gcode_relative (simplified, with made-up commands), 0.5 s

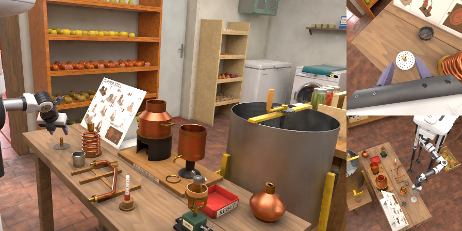R 811 232 86, 60 19 -77, 31 -95 1, 55. Base. Camera -240 -615 567, 92 28 -28, 31 -95 6

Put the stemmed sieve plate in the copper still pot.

G91 G1 X5.3 Y4.0 Z-11.9 A0.1 B0.5 C0.5 S55.0
